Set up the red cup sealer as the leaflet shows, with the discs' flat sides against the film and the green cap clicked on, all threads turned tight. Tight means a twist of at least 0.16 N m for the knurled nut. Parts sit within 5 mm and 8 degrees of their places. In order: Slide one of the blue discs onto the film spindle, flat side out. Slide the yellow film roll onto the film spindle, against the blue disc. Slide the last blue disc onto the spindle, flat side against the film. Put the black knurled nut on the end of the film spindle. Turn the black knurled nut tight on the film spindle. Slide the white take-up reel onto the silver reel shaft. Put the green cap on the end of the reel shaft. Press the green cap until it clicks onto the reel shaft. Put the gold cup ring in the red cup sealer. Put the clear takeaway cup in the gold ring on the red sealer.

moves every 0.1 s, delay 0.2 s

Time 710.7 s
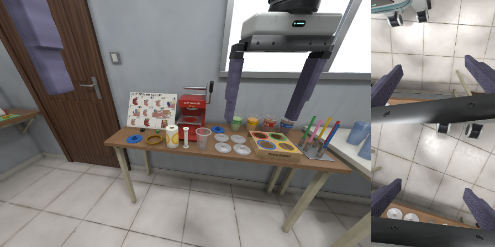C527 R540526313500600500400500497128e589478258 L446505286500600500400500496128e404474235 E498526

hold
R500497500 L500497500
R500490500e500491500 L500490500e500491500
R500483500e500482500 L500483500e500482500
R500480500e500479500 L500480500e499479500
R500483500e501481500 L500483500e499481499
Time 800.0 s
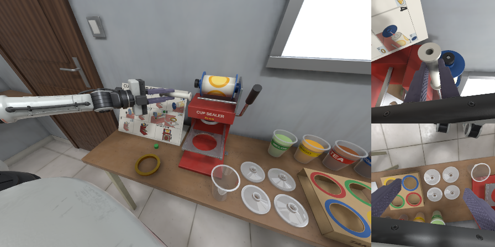C538 R583522274500600500417500556128e590474202 L486555381582514555505402517020e378529293 E534537

L517500494
L517500494
L516499494
L516500494
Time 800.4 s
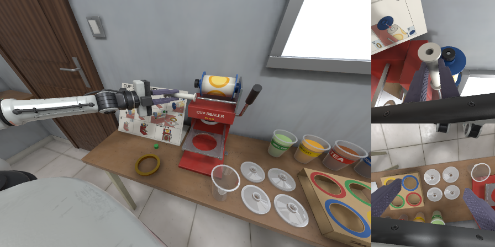C538 R583522274500600500417500556128e590474202 L493555379582514555505402517020e379534296 E534537

L518501494
L522500493
L525500492
L530500490
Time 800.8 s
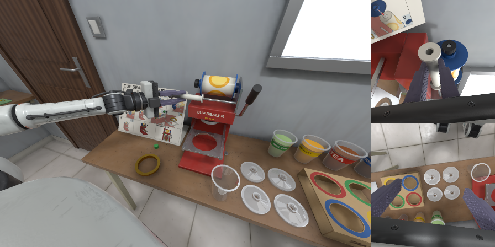C538 R583522274500600500417500556128e590474201 L501555376582514555505402517020e381539300 E534537

L535500488
L537499488
L537500488e526488527
L533500489e524487524
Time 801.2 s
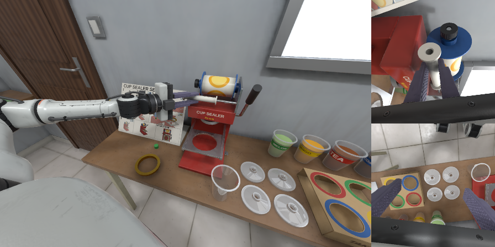C538 R583522274500600500417500556128e590474201 L518555370582514555505402517020e389537311 E534537

L527500491
L519500494
L512500496
hold
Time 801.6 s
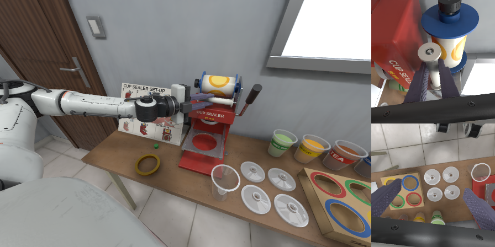C538 R583522274500600500417500556128e590474202 L528554367582514555506402517020e399532320 E534537

L501499499
hold
hold
L500500500500500500514
hold
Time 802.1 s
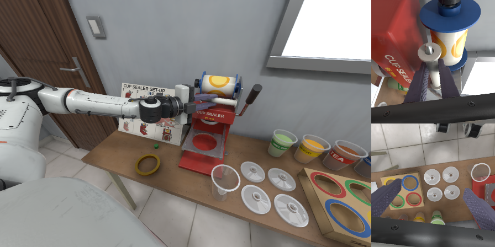C538 R583522274500600500417500556128e590474202 L529554366582514555506402517020e400532321 E534537

hold
hold
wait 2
L499500498
L494499492
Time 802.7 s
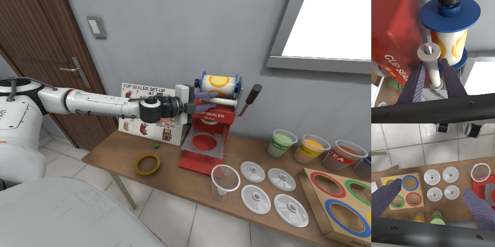C538 R583522274500600500417500556128e590474202 L529554366582514555505402517034e400532321 E534537

L488497486
L485497483500500504500
L483501483500500508500
L481509485500501513500
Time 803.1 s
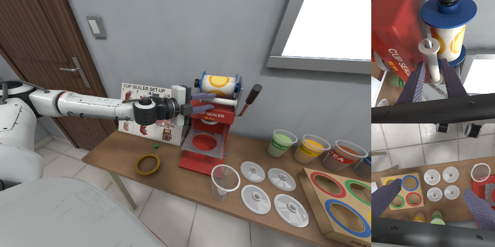C538 R583522274500600500417500556128e590474202 L525553361582516555508402517034e396533317 E534537

L480516487499502517500
L478522491499502518500
L477527495499502518500
L476531498499502518500
